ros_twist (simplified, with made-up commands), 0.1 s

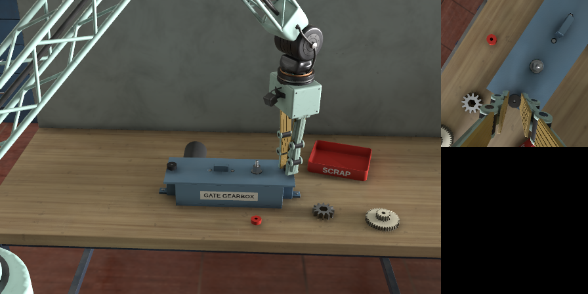R 551 -651 104, 0 0 -100, 90 44 0, 24. Base. Camera -731 -521 884, 87 3 -50, 4 -100 1

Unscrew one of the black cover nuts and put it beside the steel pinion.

twist: {linear: {x: 0.000, y: 0.000, z: 0.000}, angular: {x: -0.01, y: 0.01, z: 1.57}}
gripper: {position: 0.021}
cmd_vel: {linear: {x: 0.000, y: 0.000}, angular: {z: 0.00}}
